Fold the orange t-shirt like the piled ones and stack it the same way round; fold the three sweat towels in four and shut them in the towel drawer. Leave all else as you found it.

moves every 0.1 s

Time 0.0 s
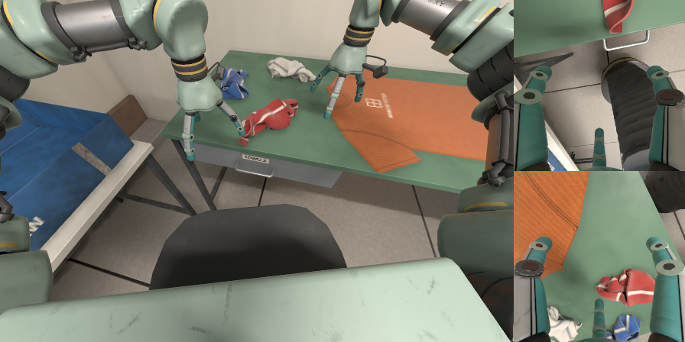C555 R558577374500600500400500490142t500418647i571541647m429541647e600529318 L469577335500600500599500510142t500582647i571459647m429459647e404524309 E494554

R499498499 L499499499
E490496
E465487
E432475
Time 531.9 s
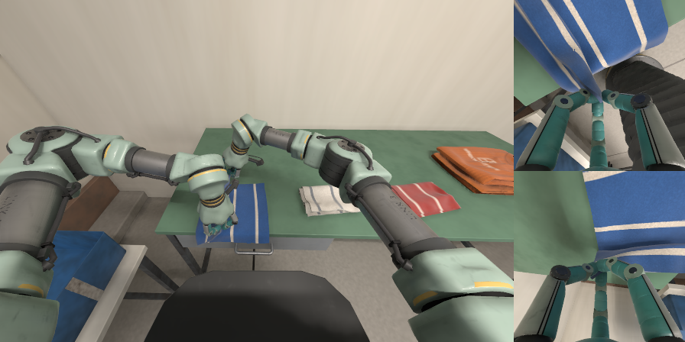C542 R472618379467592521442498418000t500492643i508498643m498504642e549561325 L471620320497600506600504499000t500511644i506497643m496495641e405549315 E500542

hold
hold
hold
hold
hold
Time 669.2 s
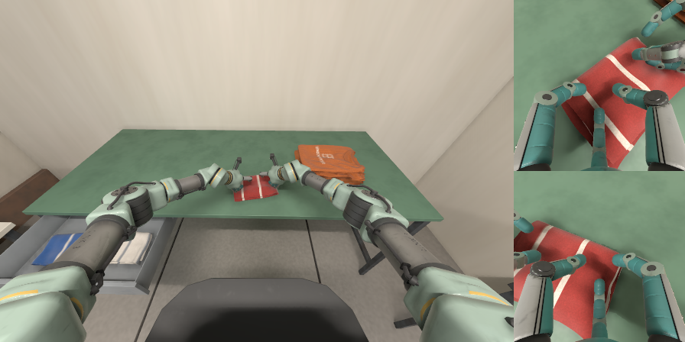C542 R514654410464571560592535514044t500469647i526515647m475515646e570593315 L482654402539571559592465482045t500531646i527485647m475485647e419589314 E500542

R500500491 L500500492501502500500m497499501
R500500487501499500500 L500500489
R501499483m495502501 L501500486500502500500m495498501
R501499480500499500500 L501499484500502500500
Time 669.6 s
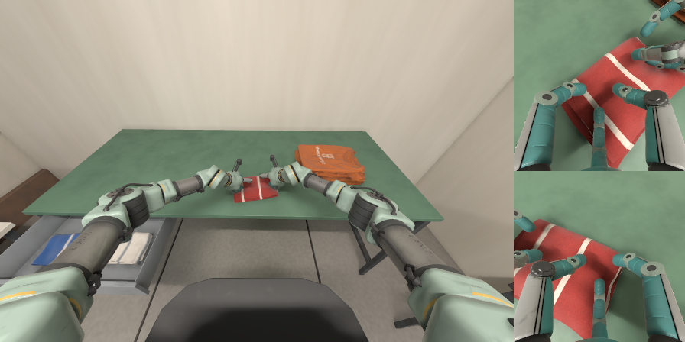C542 R514654406463570561592535515044t500469647i526515647m475515646e574594314 L483654399540571558591465480044t500531646i527485647m476486646e417589313 E500542

R501499477m494502502 L500499482500503500500
R501500475 L500500480500503500500m494498501
R501500473500499500500 L500500478500503500500m494498501
R500500472 L500500477m494498501
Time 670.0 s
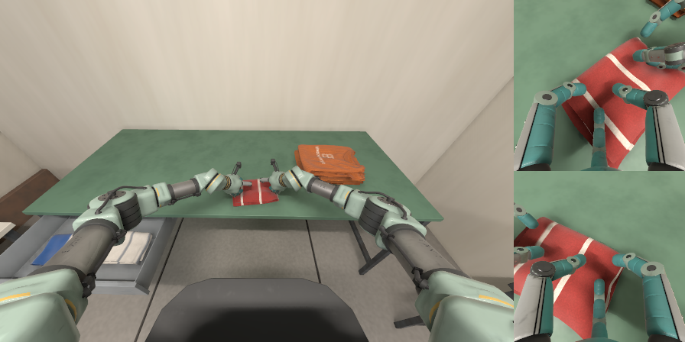C542 R515654399463571560592535516045t500469647i526515647m474515647e580595311 L483654394542571557591465477044t500531646i527485647m475485647e413590311 E500542

R501500471m495502501 L501500476499502499500m493497501
R501500470500499500500m494502501 L501500475499503499500
R501500469 L501500475
R501501469 L500500475500503500500
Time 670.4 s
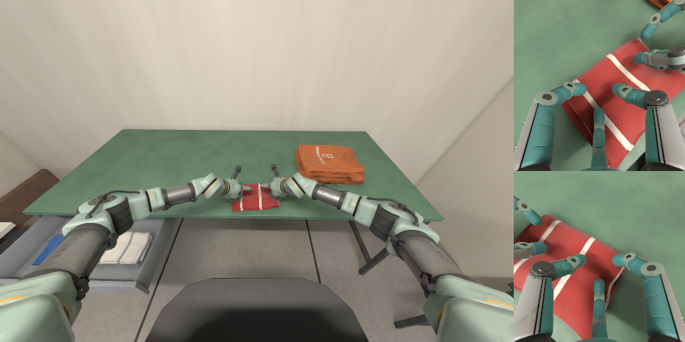C542 R515654390462571560592535516045t500469647i526515647m474515647e587597308 L483654387544571556590465474045t500531646i527485647m474485647e408591309 E500542

R501500469500499501500 L500500475
R501500470m494503500 L500501476500503500500
R501500471 L500501477m494498501
R501500473499499500500 L501500478500503500500
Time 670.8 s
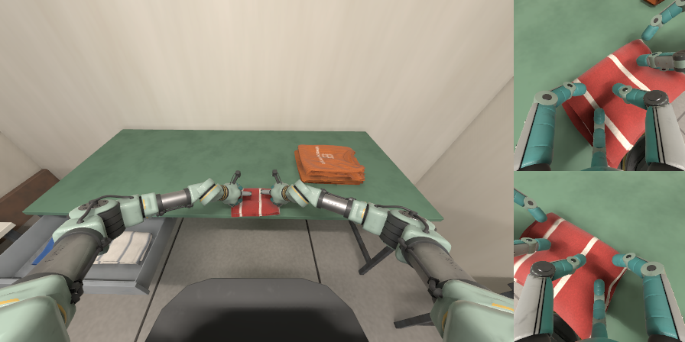C542 R515654381462570560592536517045t500469647i526515647m474515646e592599304 L483654380545571555589465472045t500531646i527485647m474485647e404592306 E500542

R501500476 L500500480
R501500478500499500500 L500501482500503500500
R501500481500499500500 L500501484m494497501
R501500484500499500500 L500501486500502500500
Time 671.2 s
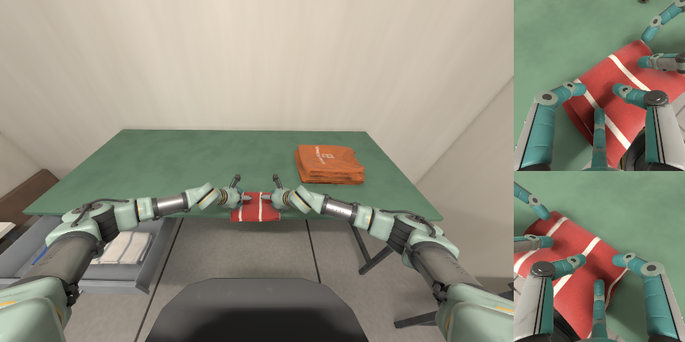C542 R515654375461570559592535518045t500469647i526515647m473515646e595600301 L484654374547571553588465469045t500531646i527485647m474485646e401593304 E500542

R501501488m495503502 L499500489500502500500
hold
R500501495
hold
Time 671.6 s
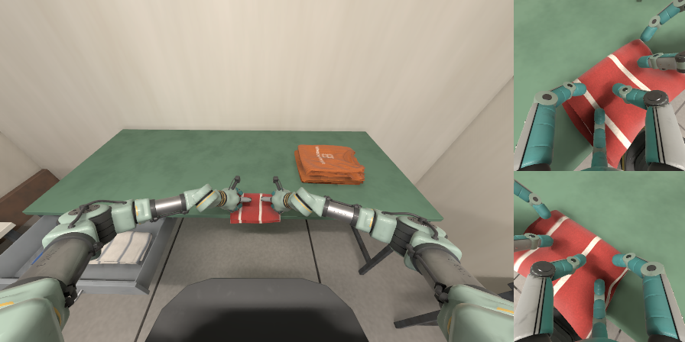C542 R515654373461571559592535519045t500469647i526515647m474515647e597601300 L484654373547570553588465468045t500531646i527485647m474485646e400593303 E500542

hold
hold
R501494498500499500500t500493500i506504500m487507501 L499495498500501500500t500507500i506496500m486492501
R501488498500498500500m485508500e504490504 L499489498500502500500m485491501e498489504
R502482499501497501500m485508500e506486505 L499483499500503499500m485491500e496485505
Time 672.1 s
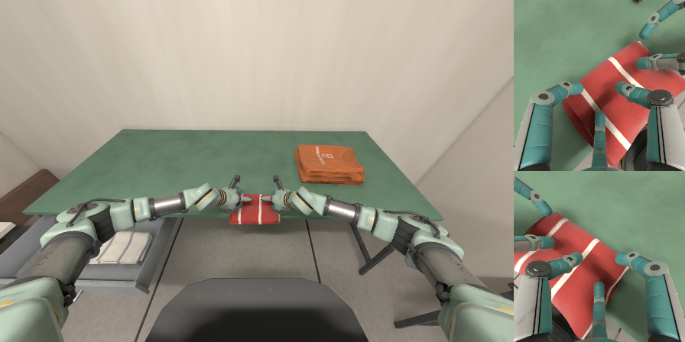C542 R515652372460571558591535520058t500463647i531518647m466519647e597600300 L484652372548570552587465467059t500537646i531482647m466482647e399592303 E500542

R502480499501497501500m489506500 L498480499501503499500m489492500e495483505
R502480500501497501500 L498480499501503499500e495486504
R502483499501496501500t500495500i505503500m493505499 L498483498501503499500t500506500i505497500m493494499
R504488496502494501500t500487500i511506500m493504499 L496488496502504499500t500513500i511494500m495497499
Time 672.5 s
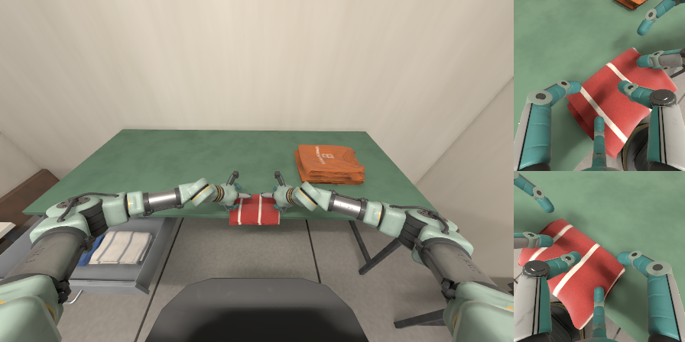C542 R516646372457569558590536524071t500459647i535520647m456525647e600596301 L483647372551569551586464464073t500541646i535479647m456474646e397587304 E500542

R507493492503493501500m498502500 L491493492503504499500m499499500
R511498485504491501500t500493500m501500500 L485497486504504499500m501501500
R514500478504491501500 L480499480504505499500
R518501473504490501500 L475500475504505499500
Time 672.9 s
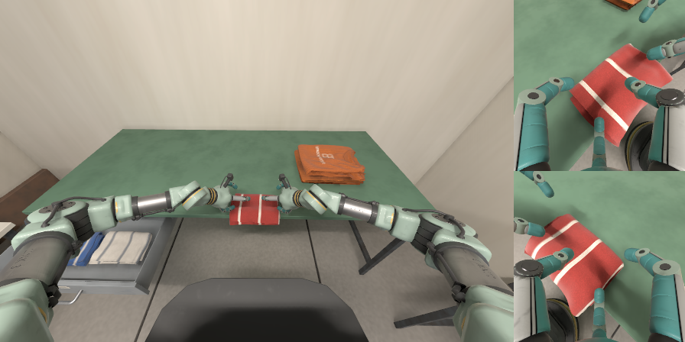C542 R519646368451567556587536533084t500450647i543525647m456526646e605594298 L478646368554567551584465458085t500550646i543475647m456474646e392586300 E500542

R519500470504490501500 L473501471504505498500
R519501469504490501500 L473502470503505498500
R518502470504491501500 L475502471503505498500
R515502474504491501500 L480502475504505498500
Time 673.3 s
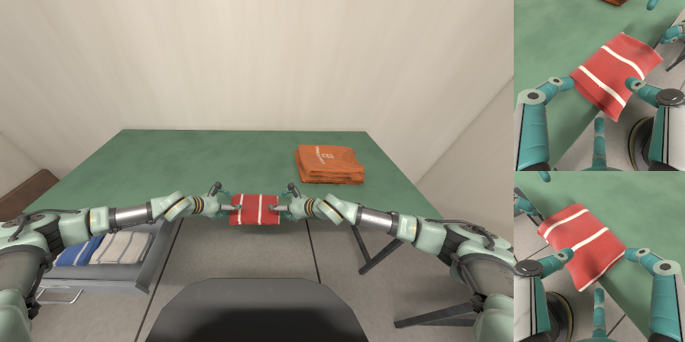C542 R525646358444564553583535544084t500450647i543525647m456526646e615593290 L469646359558564551580465452085t500550646i543475647m456474646e382586291 E500542

R511503479504491502500t500496500i504502500m497502500 L485503479504505499500t500504500i504498500m497499500
R506506485504491502500t500495500i505503500m496502500 L492506484504505498500t500505500i505497500m496498500
R502510489504492502500 L496510488504505498500
R501517491505493502500 L499517491505505498500
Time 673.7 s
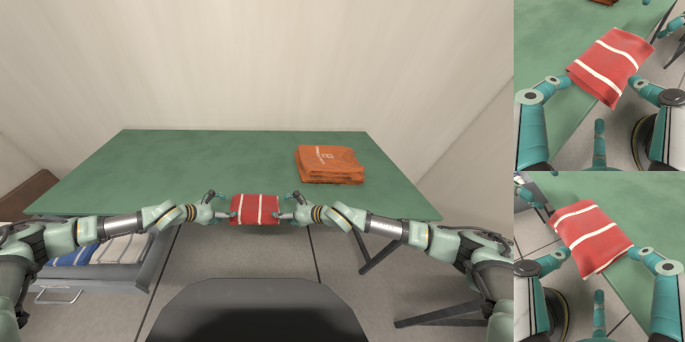C542 R527649354438560550577534554093t500445647i547527647m452527646e619593286 L467649354562560550577466446094t500555646i547472647m452473646e378587286 E500542

R499522492505494502500 L501523493505506498500
R499527493505495502500 L502526493505506498500
R498527494505495502500 L502527494505506498500
R499525495505495502500 L501525495505505498500
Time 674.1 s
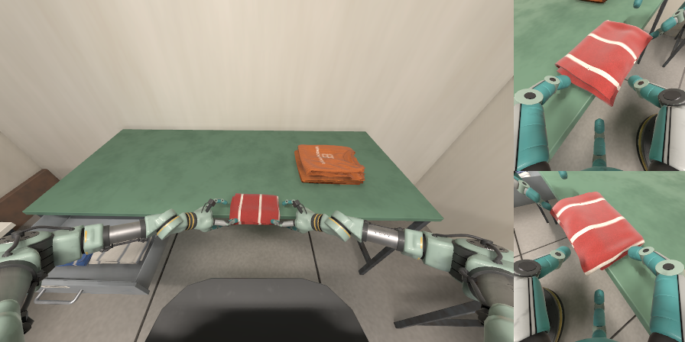C542 R527657352434556550573533560094t500445647i548528647m452527646e618597283 L467658353567556549572467439095t500555646i548472647m452472646e379591284 E500542

R499520496505495502500 L501521496505505498500
R499512497503496502500 L501512497
hold
L500501498
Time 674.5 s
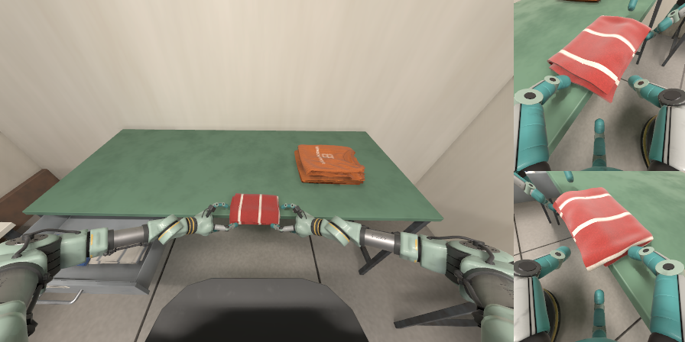C542 R526662351431553549570532564094t500445647i548528647m452527646e617599283 L467662352569553549569469435095t500555646i548472647m452472646e380594284 E500542

hold
R500499499
hold
R498499500 L503499501
R493499503 L507499505
R489499505 L511499508
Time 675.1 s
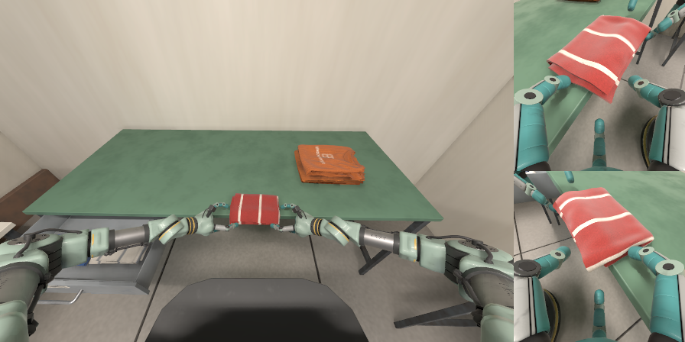C542 R526662352430553549569532564094t500445647i548528647m452527646e616599284 L468662353569553549569469435095t500555646i548472647m452472646e381594285 E500542

R486499506 L514499510
R484499506 L517499509
R484499504 L518499506
R484499503 L519498503
